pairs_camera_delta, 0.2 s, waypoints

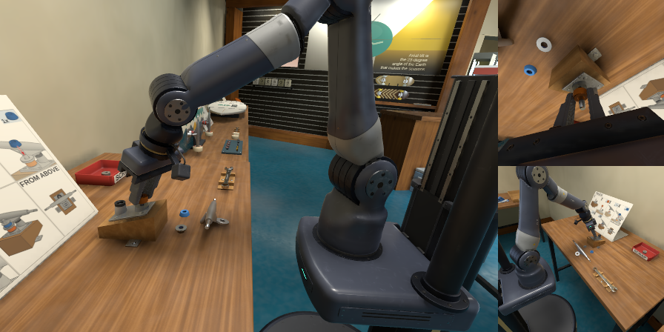R -226 61 507, -44 76 47, -44 27 -86, 24. Base. Camera 323, 7 -94 -33

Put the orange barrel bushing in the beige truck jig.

position x=-1 y=+9 z=+3 rotation rx=-0.1 ry=+0.4 rz=-0.2 grip=-24 | base forward=+1 left=+0 turn_left=+0.0
